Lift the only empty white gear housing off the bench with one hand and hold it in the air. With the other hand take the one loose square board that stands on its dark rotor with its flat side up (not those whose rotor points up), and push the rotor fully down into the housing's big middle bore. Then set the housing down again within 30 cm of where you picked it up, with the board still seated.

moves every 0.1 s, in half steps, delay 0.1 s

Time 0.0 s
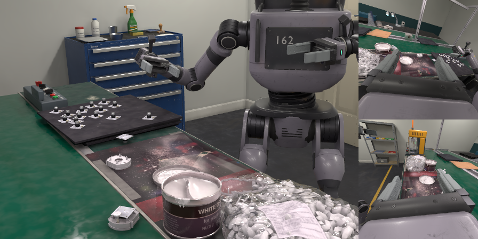C518 R485575612539507408412474461094e513604704 L585555565403506475475493597094e678611589

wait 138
R497502496503502499500
R494504490504506497500
R490508484507510495500
R485514476512516495500
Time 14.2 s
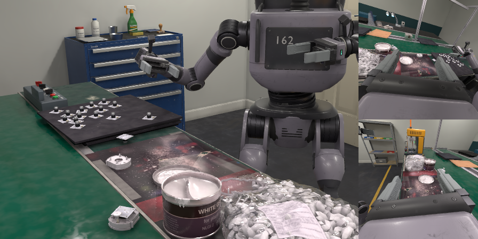C518 R484576610535509407410477464094e513604704 L585555565403506475475493597094e678611589

R481518467515522492500
R476520460519526490500
R472522458522526489500
R472522458522528489500
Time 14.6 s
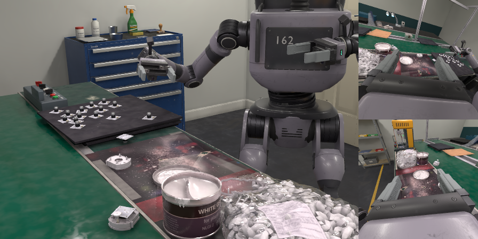C518 R479580602520520404403487477094e509600706 L585555565403506475475493597094e678611589

R472522458520528488500
R472522458520528488500
R473524461520528488500
R475524462522528489500
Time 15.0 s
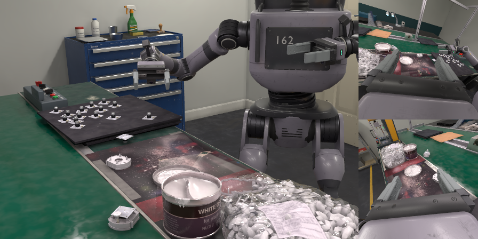C518 R474585593503533406400498496094e501592707 L585555565403506475475493597094e678611589

R473522461522530489500
R473522461520530488500e448452475
R475524462520528488500
R474524464520528488500
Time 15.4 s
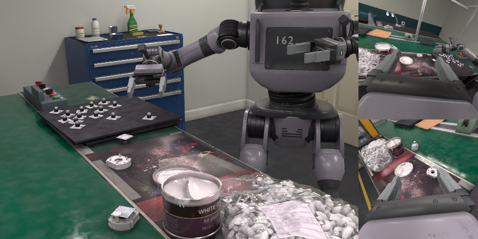C518 R469590585488548413402505517094e490582701 L585555565403506475475493597094e678611589

R472522463521530486500
R472522463523530487500
R475522462522528489500
R476522465520528488500
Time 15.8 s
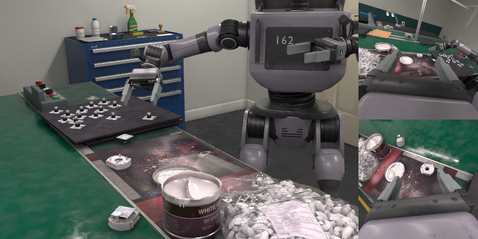C518 R463595576476563426408509538094e479570689 L585555565403506475475493597094e678611589

R476522465520530488500
R475520466520530488500
R475520466522528489500
R476520467522528489500e497392402
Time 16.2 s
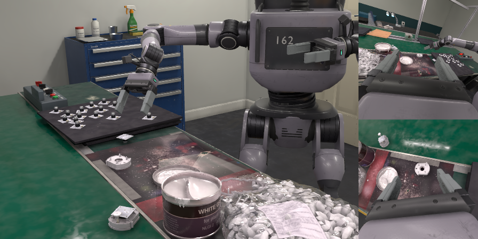C518 R458600569467575443419509558094e473546671 L585554565403506475475493597094e678611589

R478520464520528488500e509418396
R478522464520528488500
R478524464522528489500
R480532465522526489500
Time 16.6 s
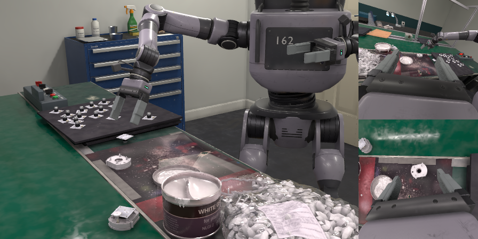C518 R453605561464586463433505574094e477532649 L585555565403506475475493597094e678611589

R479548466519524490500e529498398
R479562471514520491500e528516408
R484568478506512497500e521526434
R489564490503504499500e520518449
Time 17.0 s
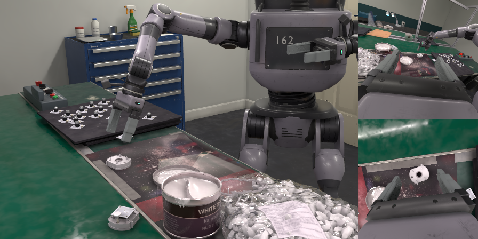C518 R450617555466591477445500583094e483534630 L585555565403506475475493597094e678611589

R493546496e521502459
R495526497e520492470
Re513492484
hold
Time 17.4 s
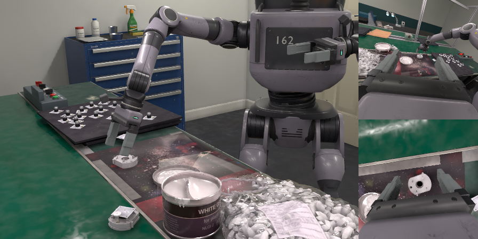C518 R449624554465591478445500584094e487534624 L585555565403506475475493597094e678611589

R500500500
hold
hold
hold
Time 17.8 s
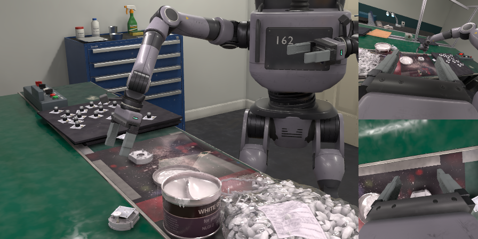C518 R449624554465591478445500584094e487534623 L585555565403506475475493597094e678611589

hold
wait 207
R507500504500502500500
R516502508500504500500
R530504516501508498500
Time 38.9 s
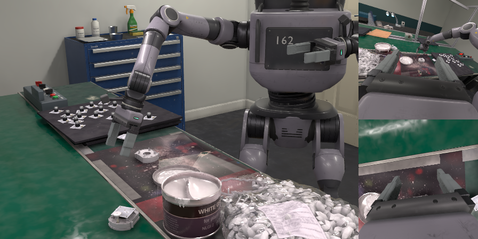C518 R450624555465591478446500584094e487533624 L585555565403506475475493597094e678611589

R543506525502512496500
R559506533502514496500e503472511
R567506535503516495500e500478513
R564506533503516495500e498484512
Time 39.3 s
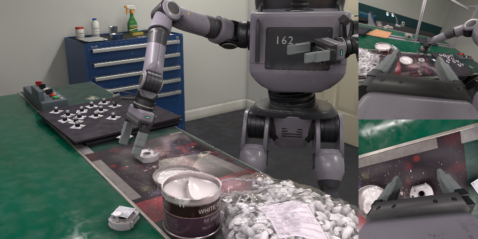C518 R462626562466592483455500589094e488528625 L585554565403506475475493597094e678611589

R551506527502514496500e496492512
R537506520502510496500
R523504512501506498500
hold
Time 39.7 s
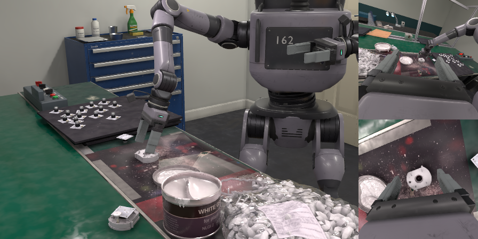C518 R470627566466593486462500592094e488526626 L585555565403506475475493597094e678611589

R504500502
hold
hold
R500508500
R500518500
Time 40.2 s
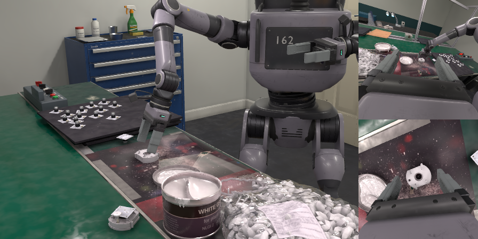C518 R470627566466593487462500592094e488526626 L585554565403506475475493597094e678611589

R502530501500502500500
R502534501
R500530500
R500520500
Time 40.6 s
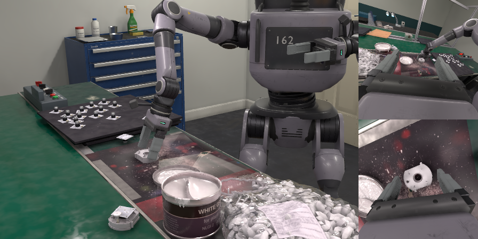C518 R471634567466593487463500593094e489529623 L585555565403506475475493597094e678611589

R500510500
R500504500
hold
hold
hold
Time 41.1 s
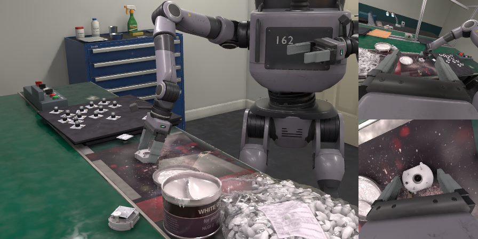C518 R471635567466593487463500593094e489530622 L585555565403506475475493597094e678611589

R500500500500500500475
hold
hold
hold
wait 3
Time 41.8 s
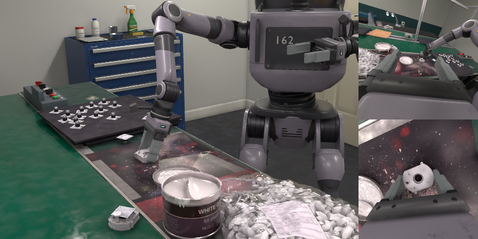C518 R471635567466593487463500593074e489530622 L585555565403506475475493597094e678611589

hold
R500496500
R500488500
R500472500
R500452500
R505434498501496498500
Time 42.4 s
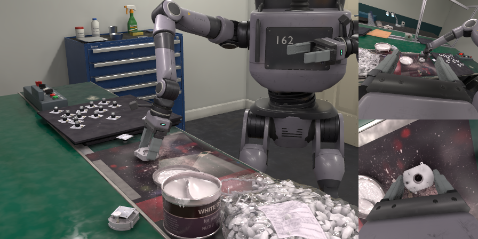C518 R471631566466593487463500593074e488527625 L585555565403506475475493597094e678611589

R520420497501488498500
R536420492500480500500e497462541
R550438486500470500500e490482536
R558460483500464500500e492492523
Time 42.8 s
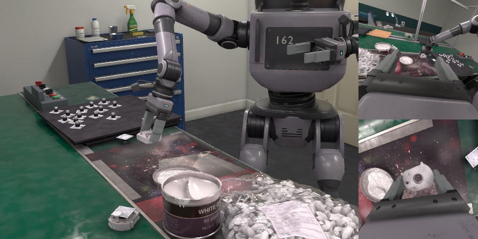C518 R476615565468593483453500588074e487520633 L585555565403506475475493597094e678611589

R560472484500462500500
R560474484500464500500 L498502499
R563474483500464500500 L495508497500502500500
R563476483500462500500 L487520491499508502500
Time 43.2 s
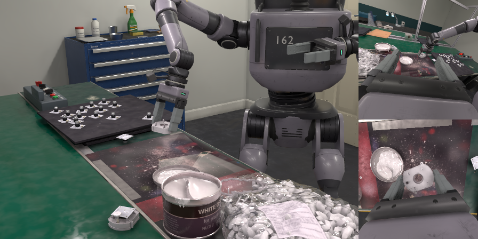C518 R489608562474593475431500572074e488517634 L585555565403506476475493597094e678611589

R563474483500462500500 L477534483498512504500
R563474483500462500500e502496501 L466548478498516504500
R562476485501464498500e494510503 L458562473495522504500
R561476487501464498500e495510502 L451572468495526506500
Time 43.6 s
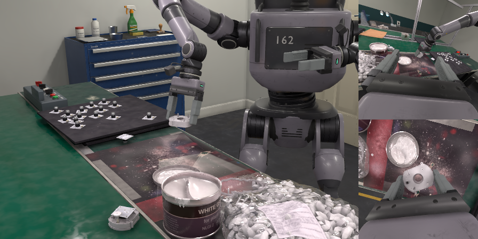C518 R502603559481593469414499550074e489516634 L579563562401504485485494599094e680612591

R562474485500464500500 L448578466496528507500
R562474485500462500500 L447576468496528507500e459500497
R565474484500462500500 L445574467495528506500e438502497
R562476485500464500500 L441568471495526506500
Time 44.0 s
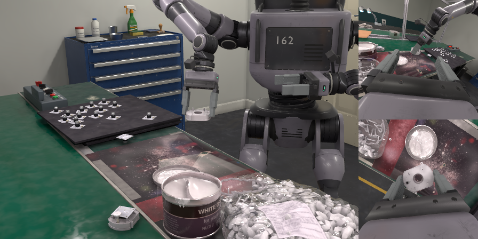C518 R516597556491593465403499525074e490515633 L568579554400499505506497600094e672612590

R561476487500464500500 L433562476495522504500
R557476489501466498500 L430548488496516503500
R549480489501472498500 L432526500497508501500
R539484491500478500500 L442510508
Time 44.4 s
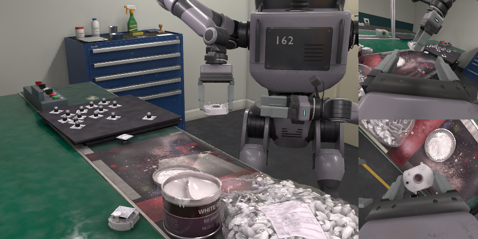C518 R528592554500593464400500499074e493514630 L554591550402496520520500598094e657609587

R525490495498484499500 L460502508
R514494498498490499500 L478500504
L491498500
hold
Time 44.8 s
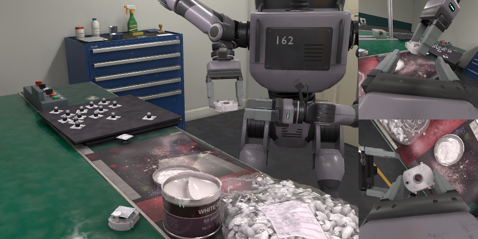C518 R533590553504593464401500489074e493513629 L546591551402496520520500598094e652608587

hold
hold
L491500500
L481500501
L461498505502500501500
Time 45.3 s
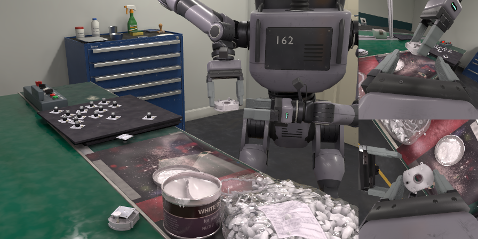C518 R533590553504593464401500489074e493513629 L545591551402497520520500598094e651607587

L447496506
L441494510
L446496512
L460498508
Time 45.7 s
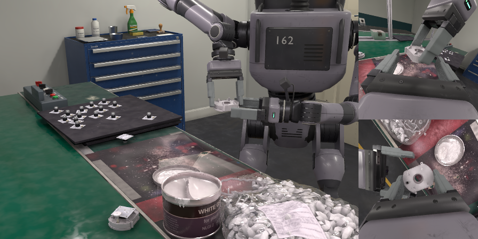C518 R533590553504593464401500489074e493513629 L534590552402496520521499598094e642603587

L473500504
L487500502
hold
hold
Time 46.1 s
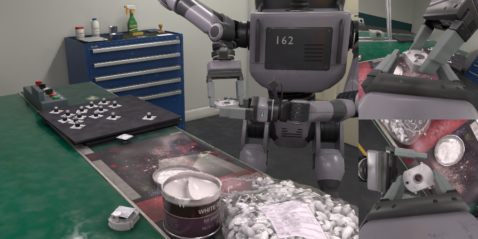C518 R533590553504593464401500489074e493513629 L529590553402496520520499598094e639602587

L501500498500500500475
hold
hold
hold
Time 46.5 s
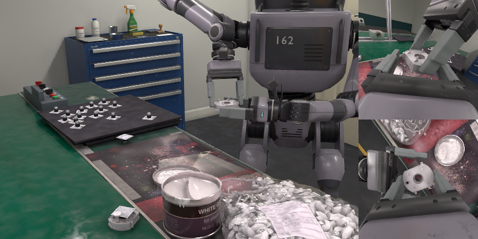C518 R533590553504593464401500489074e493513629 L529590553402496520520499598094e639602587

hold
hold
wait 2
R500500500502500501511
hold
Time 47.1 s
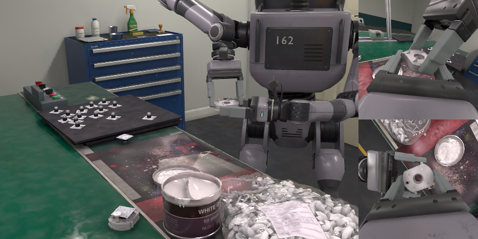C518 R533590553504593464401500489074e494513629 L529590553402496520521499598077e639602587

L500500500
hold
hold
hold
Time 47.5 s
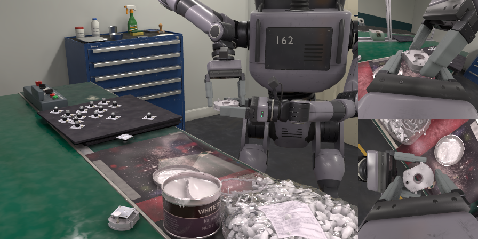C518 R533590553503593464401499489085e494513629 L529590553402496520520499598077e639602587

R500496500
R500488500
R500474500
R497456501
R484448510500504500500e488494527
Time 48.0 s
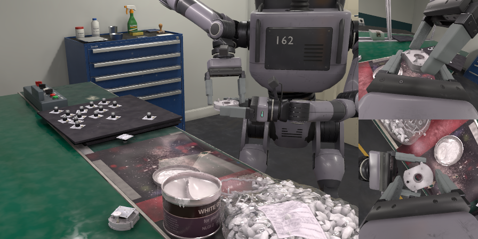C518 R533587553503593464401499489085e494512631 L529590553402496520520499598077e639602587

R454462528500512500500
R426486542500518500500
R412506551501520498500
R411516553501520498500
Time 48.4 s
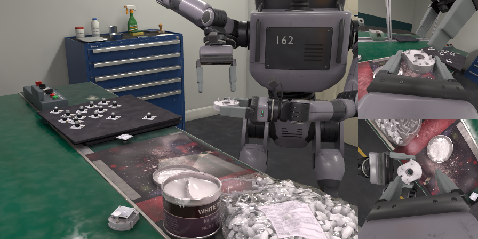C518 R522580559500593464400499498085e486514643 L529590553402496520520499598077e639602587

R411520553500520500500
R409520554500520500500e463550575
R409520554500522500500e466560573
R409522554502522501466e471566568
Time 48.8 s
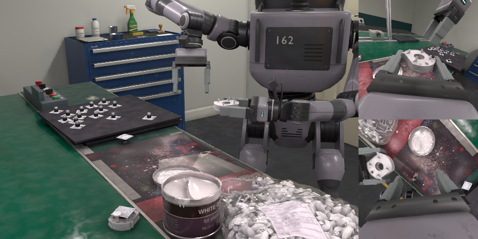C518 R502584570496593464401501513085e478524659 L529590553402496520520499598077e639602587

R409520554502520501500
R409520554502520501500
R409520554502522501500
R409520554501522503500
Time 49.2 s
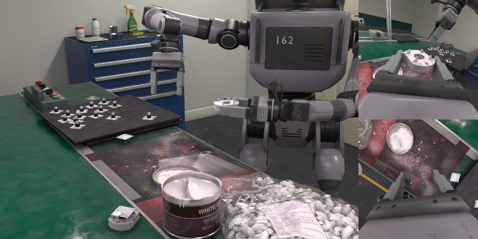C518 R483588581491593465404501528051e474542673 L529590553402496520520499598077e639602587

R409518554501522503500
R409520554502522501500
R410524552502520501500e514582525
R415530550502520501500
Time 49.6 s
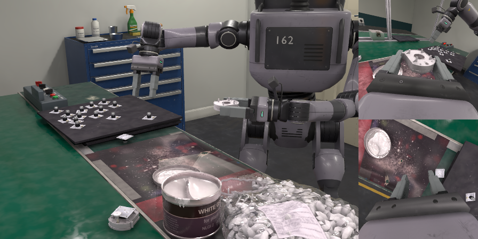C518 R464593592485593467409501543051e475564680 L529590553402496520520499598077e639602587

R423542543502518501500
R439554534500514500500
R457566522501510503500
R475572514501506503500
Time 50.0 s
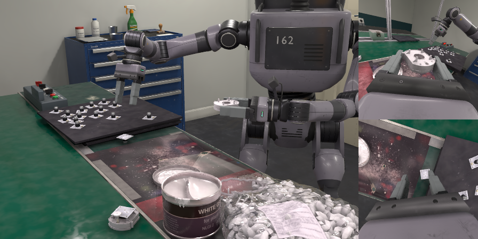C518 R449603600482594469415501553051e479573683 L529590553402496520520499598077e639602587

R488574505
R496572500
R498566499
R500556500
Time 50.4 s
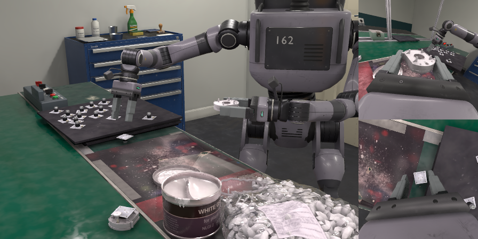C518 R447618601481593470416500554051e481578685 L529590553402496520520499598077e639602587

R500542500
R499524497
hold
R500502500
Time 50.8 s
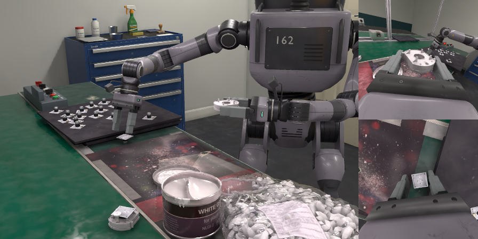C518 R446626601481593470416500554051e481579685 L529590553402496520520499598077e639602587

hold
hold
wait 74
R500504500
R497512501
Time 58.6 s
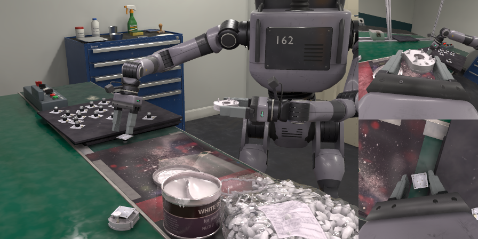C518 R446626601481593470416500554051e481579685 L529590553402496520520499598077e639602587

R496520500
R496526500
R498524499
R500516500
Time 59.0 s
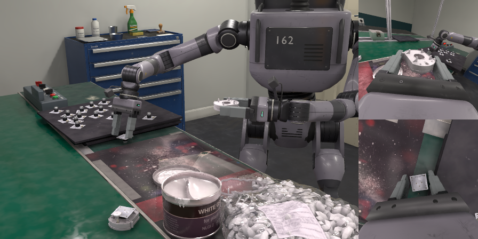C518 R446631601481593470416500554051e482581685 L529590553402496520520499598077e639602587

hold
hold
hold
R500500500500500500486
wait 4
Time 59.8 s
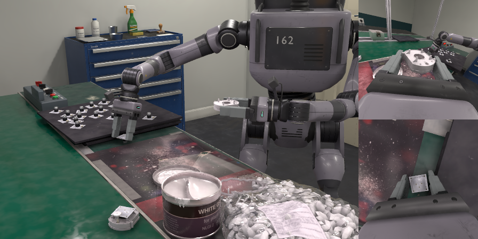C518 R446632601481593470416500554047e482581685 L529590553402496520520499598077e639602587

hold
hold
R500494500
R500486500
R500468500
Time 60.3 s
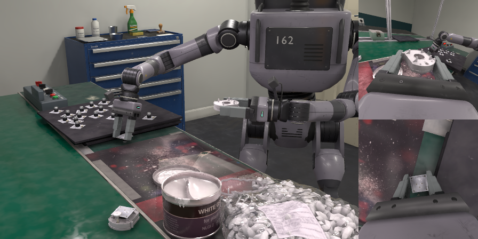C518 R446631601480593470416500554043e482580685 L529590553402496520520499598077e639602587

R500448500
R505426498500498500500
R514410491500496500500
R532412478500490500500
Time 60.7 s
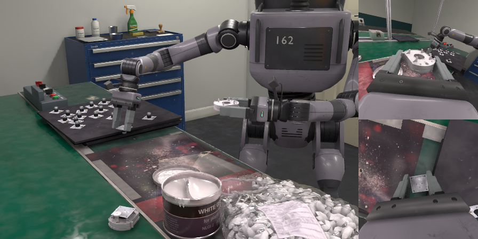C518 R447619600481593470415500553043e480576685 L529590553402496520520499598077e639602587

R555426463500484500500
R573442455500478500500
R583454449501476498500
R587460446501474498500
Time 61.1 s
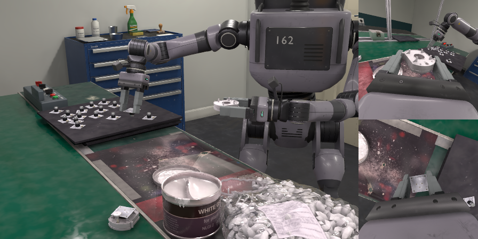C518 R459604593484593468409499542043e476565680 L529590553402496520520499598077e639602587

R587460446500474500500
R586462448498474499500e497352458
R587462446498474499500e509372444
R588464444499474497500
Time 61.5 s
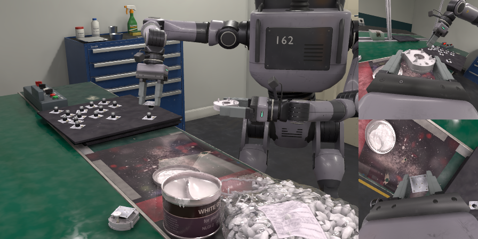C518 R478595582490594466403499524043e475536671 L529590553402496520520499598077e639602587

R589462443499474497500
R591462444498474499500
R590462445498474499500
R588460444498472499500
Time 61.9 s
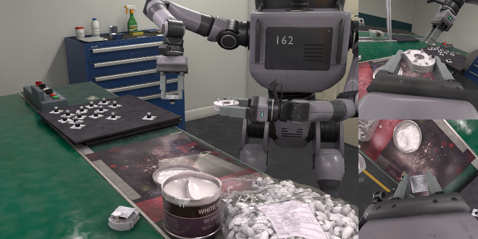C518 R497588571497594465400499506043e480520657 L529590553402496520520499598077e639602587

R588460444500472500500
R588462444500474500500
R588462444498474499500e534474434
R587464446498474499500e535480437
